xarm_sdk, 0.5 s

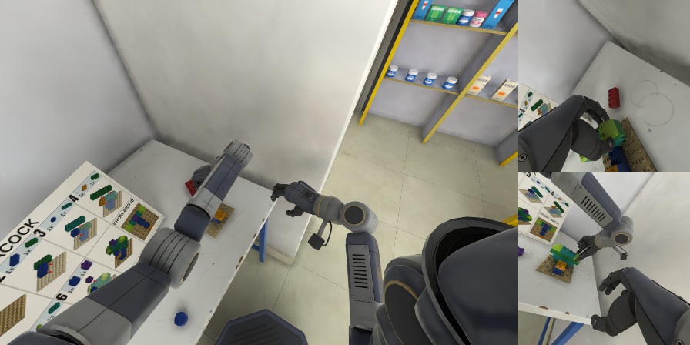R 418 -184 139, 36 24 -90, 78 46 43, 46, tips 15 16 124, 23 77 126, 6 77 125, -10 40 66, -21 39 59. L 575 38 81, -19 20 -96, -69 -73 -1, 29, tips 14 -25 124, 23 -68 125, 6 -69 125, -10 -43 55, -22 -42 51. Base. Head -15 50. Camera 107 -22 710, 61 -17 -77, -27 -96 0
right.set_servo_cartesian([417.6, -183.7, 139.4, 154.3, -1.3, 121.0])
right.set_gripper_position(407)
right.move_thumb(15.2, 16.2, 124.5)
right.move_index(23.4, 77.0, 125.5)
right.move_middle(6.4, 77.4, 125.2)
right.move_ring(-9.8, 40.2, 66.4)
right.move_little(-20.9, 38.8, 59.3)
left.set_servo_cartesian([575.5, 38.0, 80.7, -179.1, 15.9, -43.2])
left.set_gripper_position(256)
left.move_thumb(14.5, -24.6, 124.1)
left.move_index(23.4, -68.4, 125.1)
left.move_middle(5.8, -68.8, 125.0)
left.move_ring(-10.1, -43.3, 55.5)
left.move_little(-22.0, -41.8, 51.0)
base.move(0.0, 0.0, 0.0)
head.move(-15.5, 50.3)

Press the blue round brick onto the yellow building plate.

right.set_servo_cartesian([359.4, -77.4, 125.4, 158.7, -6.0, 134.7])
right.set_gripper_position(409)
right.move_thumb(15.9, 15.7, 124.5)
right.move_index(23.4, 76.9, 125.6)
right.move_middle(6.4, 77.1, 125.2)
right.move_ring(-9.9, 40.3, 66.4)
right.move_little(-20.6, 38.7, 59.2)
left.set_servo_cartesian([562.2, 63.2, 128.0, -175.4, 13.9, -50.1])
left.set_gripper_position(398)
left.move_thumb(14.3, -17.0, 124.1)
left.move_index(23.4, -76.6, 125.1)
left.move_middle(5.9, -77.0, 125.0)
left.move_ring(-10.1, -41.3, 59.5)
left.move_little(-21.5, -40.3, 54.1)
head.move(-15.3, 50.3)
